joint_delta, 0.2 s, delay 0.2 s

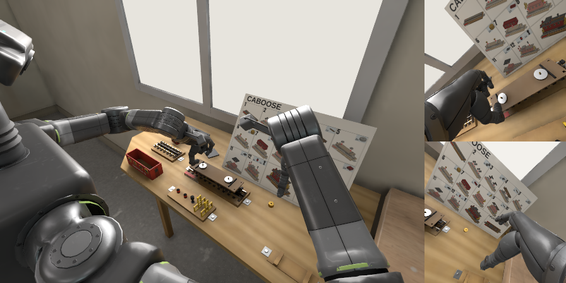R joints 95 76 -71 120 75 -80 44, 447 -335 197, 0 0 -100, 100 -1 0, 96, tips 15 -12 123, 23 106 124, 7 106 126, -10 40 66, -22 39 60. L joints 77 16 -74 110 40 -103 80, 462 -12 86, 0 1 -100, -100 0 0, 23, tips 17 -20 106, 17 -74 107, 6 -44 74, -10 -40 66, -21 -39 59. Torso joints 263. Base. Camera 26 -451 586, 62 55 -56, 65 -76 -3

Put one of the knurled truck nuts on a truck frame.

R476504496484529559405479t499517501i500487501m500488500r500500500l500500500 L510569520552532501485501t500501500i500500500m500500500r500500499l500500500 B500500500
